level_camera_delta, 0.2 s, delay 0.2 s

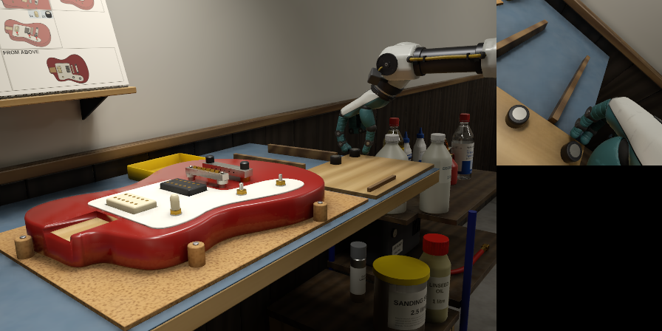R 243 228 1071, 0 100 0, -75 0 66, 34, tips 15 22 125, 24 71 126, 6 72 125, -10 41 66, -21 39 60. Base. Camera 258, -1 24 97, 100 4 0

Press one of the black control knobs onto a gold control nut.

R500502499500500500499t500500500i500499500m500500500r500500500l500500500 B500500500
